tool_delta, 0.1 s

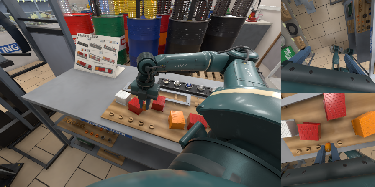R 18 370 349, 0 100 1, 94 0 -34, 18. L -515 118 -33, 1 100 1, 77 -1 64, 110. Base. Head -40 40. Camera 474, 0 65 76, 100 0 0

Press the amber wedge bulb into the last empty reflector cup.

R552508498500500500482 L500500500 B500500500 E500500
